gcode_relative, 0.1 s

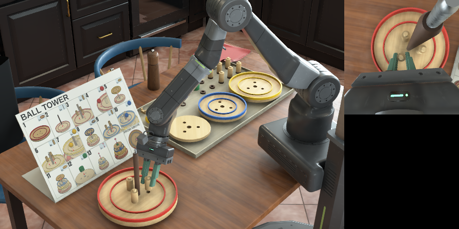R 117 567 68, -26 37 -89, 81 58 0, 21. Base. Camera -1066 1063 1152, 75 -37 -55, -44 -90 -1

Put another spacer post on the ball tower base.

G91 G1 X0.3 Y0.2 Z-3.6 A0.1 B0.2 C0.0 S0.0
